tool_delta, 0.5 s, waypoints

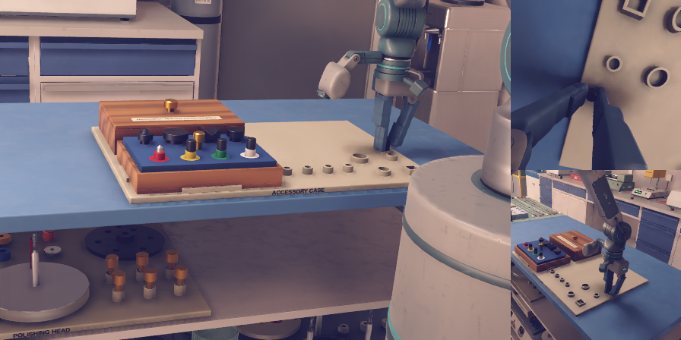R 287 430 1455, 0 100 0, -94 0 -35, 15. Base. Camera 455, 3 33 94, 100 -8 0

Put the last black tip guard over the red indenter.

R501504487500500501497 B500500500
